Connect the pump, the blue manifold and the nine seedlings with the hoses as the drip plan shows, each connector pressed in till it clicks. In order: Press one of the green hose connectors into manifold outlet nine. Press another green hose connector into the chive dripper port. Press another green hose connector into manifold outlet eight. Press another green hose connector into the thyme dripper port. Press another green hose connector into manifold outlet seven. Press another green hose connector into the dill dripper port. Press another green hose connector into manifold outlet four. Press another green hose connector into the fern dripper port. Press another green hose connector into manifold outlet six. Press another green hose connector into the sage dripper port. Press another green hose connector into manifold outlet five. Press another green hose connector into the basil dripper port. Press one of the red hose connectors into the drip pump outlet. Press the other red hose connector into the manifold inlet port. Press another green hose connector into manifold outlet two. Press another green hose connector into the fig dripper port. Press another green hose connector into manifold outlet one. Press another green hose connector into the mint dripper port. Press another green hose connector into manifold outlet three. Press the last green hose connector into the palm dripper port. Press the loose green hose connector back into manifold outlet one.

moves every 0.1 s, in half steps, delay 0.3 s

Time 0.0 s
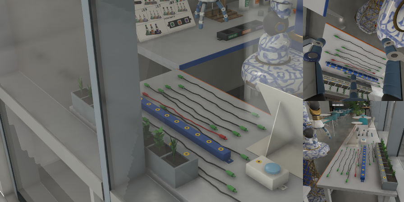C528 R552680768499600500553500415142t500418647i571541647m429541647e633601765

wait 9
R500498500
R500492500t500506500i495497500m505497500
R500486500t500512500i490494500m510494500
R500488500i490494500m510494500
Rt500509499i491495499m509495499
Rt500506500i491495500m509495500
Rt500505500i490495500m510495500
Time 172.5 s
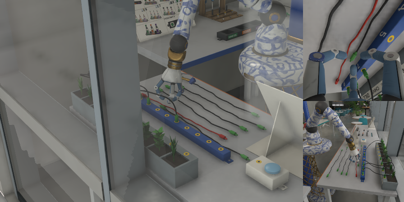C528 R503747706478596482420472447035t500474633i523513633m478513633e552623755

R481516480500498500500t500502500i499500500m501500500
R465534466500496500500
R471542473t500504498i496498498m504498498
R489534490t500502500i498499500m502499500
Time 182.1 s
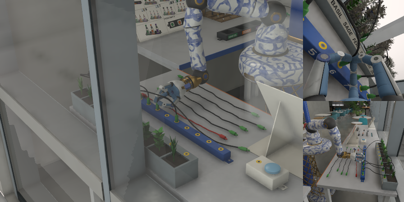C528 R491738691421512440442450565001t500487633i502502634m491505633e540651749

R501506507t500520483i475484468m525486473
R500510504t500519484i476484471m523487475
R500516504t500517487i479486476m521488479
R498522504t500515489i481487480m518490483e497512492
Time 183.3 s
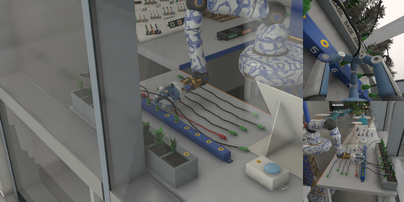C528 R491740691421511440443450565000t500489633i501504634m493505634e539653748

R501500503t500503498i503498498m500498498
R501494503t500497499i511503499m494502499
R503490503t500490500i518507499m489505500
Rt500484499i524510498m486507500
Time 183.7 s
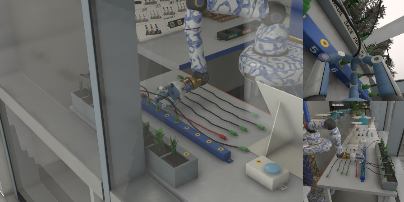C528 R491740692421512440443450565000t500488634i501504634m493506633e539653748

Ri522509499
Rt500494499i509504500
Rt500500499i500500501
hold
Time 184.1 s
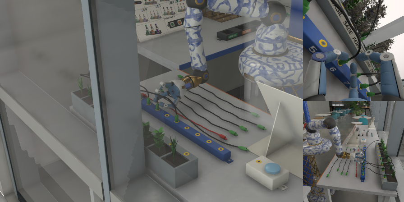C528 R491738692421513440443450565022t500479633i516510632m484509632e540651749

Rt500502500
hold
R501500498i499500500
hold
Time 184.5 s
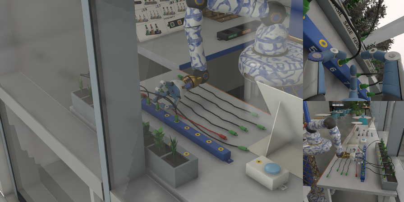C528 R491738692421513440443450565037t500473632i524513632m478512632e540651749

hold
hold
R509496509
R521492516
R538488528
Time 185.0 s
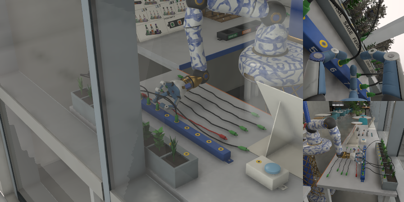C528 R492738692421513440443450565035t500474633i523513632m478512632e540651749

R549486538
R560486547
R566484544498498495500
R561472506491494472500
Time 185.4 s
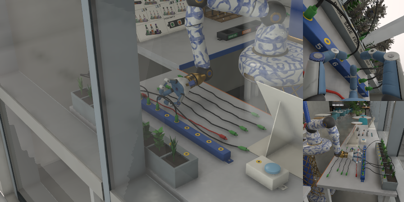C528 R497737696421513440442450565035t500475633i523513632m478512632e540649750

R553458461484490444500
R548460434482494424500
R549468428484498415500
R550470426487506413500
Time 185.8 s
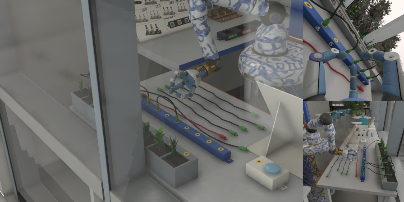C528 R508733702423518438438456565035t500475633i523513632m478512632e542643755

R550470424490510412500
R553470419496516412500
R554474417502522415500
R557482410510528416500
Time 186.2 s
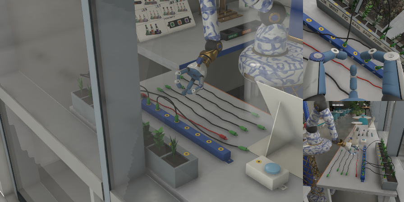C528 R520726685446552434428511568035t500475633i523513632m478512632e555619755

R559492406515532419500
R561504402524536425500
R559514402530542430500e537508363
R560522400537546438500e540526351
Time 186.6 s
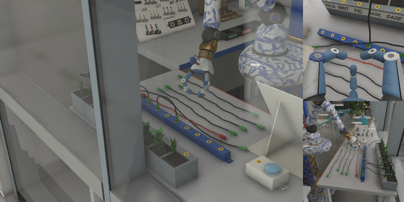C528 R530723670470575440453543577035t500475633i523513632m478512632e566609750

R556530403546550444500e536550349
R559538402548556454500
R558546403548560463500
R560558404539558474500e558600366
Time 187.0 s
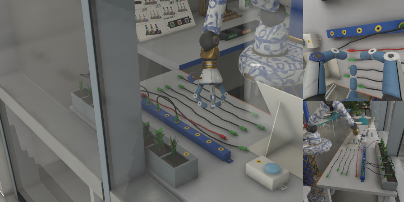C528 R544726650500592461501539592035t500475633i523513632m478512632e572610725

R554566411528552487500e570598382
R543558436515532496500e557576420
R521546468e533548458
R506524492e515520483
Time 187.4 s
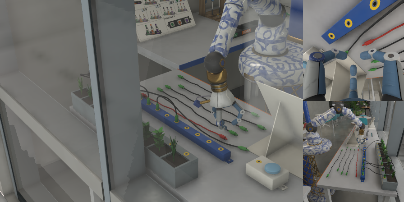C528 R556736631518598488546502589035t500475633i523513632m478512632e580628695

R501508498497502501500
R500500500
hold
hold
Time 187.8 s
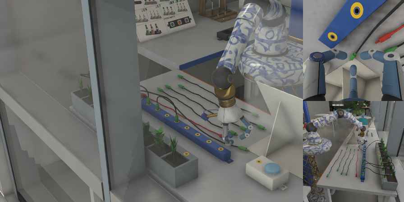C528 R562746622519598492558495581035t500475633i523513632m478512632e589640684

hold
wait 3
R518522513499500497500e514500493
R535544520t500502499i497498499m504498499e526504488
R527548517t500502500i499499500m502499500e525514483
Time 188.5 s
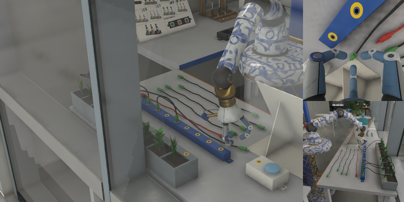C528 R562746622519598492559496581035t500475633i523513632m478512632e589639684

R510536507t500501499i498499499m502499499
R502528501t500504499i495497498m505497498
R498520499t500503501i497498501m504498501
R498512499t500503501
